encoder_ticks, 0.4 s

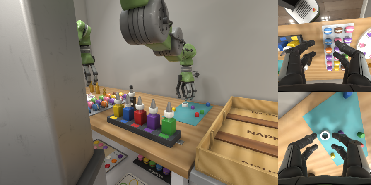R joints 27 14 51 24 145 108 -88, 544 -430 923, 1 0 -100, -89 -45 -1, 39, tips 18 -28 147, 18 28 147, -18 28 147, -18 -28 147. L joints -15 -29 84 62 113 156 -3, 435 100 1046, 0 0 -100, 66 75 0, 52, tips 19 34 146, 18 -34 146, -18 -34 146, -18 34 146. Torso joints 826. Base. Camera -285 -227 1170, 96 8 -25, 7 -100 -4
2351,2211,2631,2323,3703,3281,1043,39,18,-28,147,18,28,147,-18,28,147,-18,-28,147,1875,1715,2999,2749,3337,3821,2012,52,19,34,146,18,-34,146,-18,-34,146,-18,34,146,826,0,0,2048

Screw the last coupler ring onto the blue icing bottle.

2352,2228,2581,2323,3725,3234,1062,26,18,-19,147,18,21,147,-18,20,147,-18,-20,147,1876,1715,2999,2749,3337,3821,2012,53,19,35,146,18,-34,147,-18,-35,147,-18,35,146,826,0,0,2048
